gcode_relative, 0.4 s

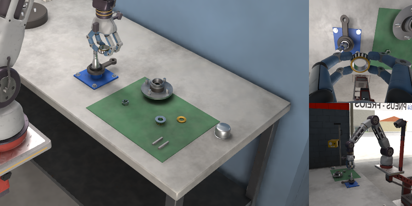R 757 85 150, -1 -1 -100, 10 -100 1, 32, tips 19 -24 130, 18 24 130, -18 24 130, -18 -25 131. Base. Camera -210 -1051 1049, 59 53 -61, 70 -72 5

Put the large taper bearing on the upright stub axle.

G91 G1 X7.0 Y54.8 Z-15.2 A0.1 B0.1 C9.3 S17.3
